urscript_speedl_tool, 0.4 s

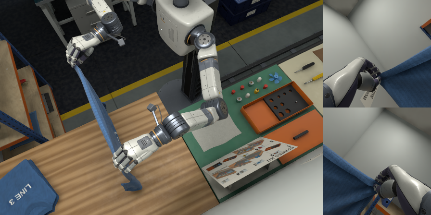R -380 773 562, -54 68 -50, -49 -74 -47, 0, tips 16 47 121, 20 62 126, 3 59 126, -13 53 122, -28 55 109. L -171 772 164, -62 68 -40, 57 74 37, 0, tips 18 -46 121, 23 -60 125, 4 -57 125, -12 -53 122, -28 -55 109. Base. Camera 2201, -4 91 42, 100 4 0

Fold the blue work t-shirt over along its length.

speedl(in_tool([0.026, -0.135, 0.000, 0.13, 0.03, -0.04]), a=5) # right
rq_move(255) # right
set_thumb([0.000, 0.000, 0.000]) # right
set_index([0.000, 0.000, 0.000]) # right
set_middle([0.000, 0.000, 0.000]) # right
set_ring([0.000, 0.000, 0.000]) # right
set_little([0.000, 0.000, 0.000]) # right
speedl(in_tool([-0.008, 0.138, -0.003, -0.15, 0.02, 0.02]), a=5) # left
rq_move(255) # left
set_thumb([0.000, 0.000, 0.000]) # left
set_index([0.000, 0.000, 0.000]) # left
set_middle([0.000, 0.000, 0.000]) # left
set_ring([0.000, 0.000, 0.000]) # left
set_little([0.000, 0.000, 0.000]) # left
set_base([0.000, 0.000, 0.000])
